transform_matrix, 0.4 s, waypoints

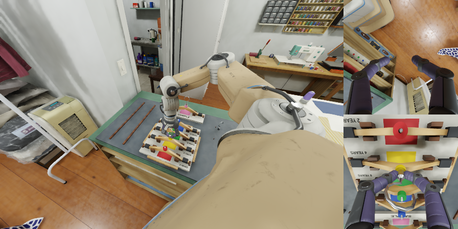R 340 -352 115, 0 0 -100, 95 30 0, 6, tips 0 -11 145, 0 11 145. L 375 249 228, -1 0 -100, 39 92 0, 41, tips 0 29 146, 0 -29 146. Base. Head -48 43. Camera 72 -63 649, 49 -55 -68, -75 -67 0
right matrix: -0.298 0.955 0.002 0.340 0.955 0.298 0.000 -0.352 -0.001 0.002 -1.000 0.115; gripper: 0.006; thumb: 0.000 -0.011 0.145; index: 0.000 0.011 0.145
left matrix: -0.919 0.395 -0.005 0.375 0.395 0.919 0.003 0.249 0.006 0.001 -1.000 0.228; gripper: 0.041; thumb: 0.000 0.029 0.146; index: 0.000 -0.029 0.146
base: 0.000 0.000 0.000
head: -0.842 0.749

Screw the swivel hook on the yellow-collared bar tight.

right matrix: -0.304 0.953 0.000 0.339 0.953 0.304 0.000 -0.353 0.000 0.000 -1.000 0.116; gripper: 0.015; thumb: 0.000 -0.016 0.145; index: 0.000 0.015 0.146
left matrix: -0.919 0.395 -0.005 0.375 0.395 0.919 0.004 0.249 0.006 0.002 -1.000 0.228
